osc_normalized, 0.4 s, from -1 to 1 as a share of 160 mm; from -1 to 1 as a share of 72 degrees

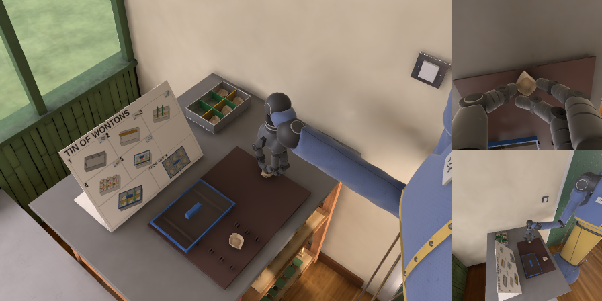R 473 -478 47, 3 8 -100, -75 66 3, 16, tips 0 -30 176, 15 27 178, -15 -10 160. Base. Camera 417 464 1171, 14 -65 -74, -98 -21 0

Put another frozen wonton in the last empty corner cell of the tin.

[0.000, 0.000, 0.000, 0.000, 0.000, 0.000, 0.95, 0.000, 0.062, 0.001, 0.000, -0.038, 0.000, 0.000, 0.000, 0.000, 0.000, 0.000, 0.000]
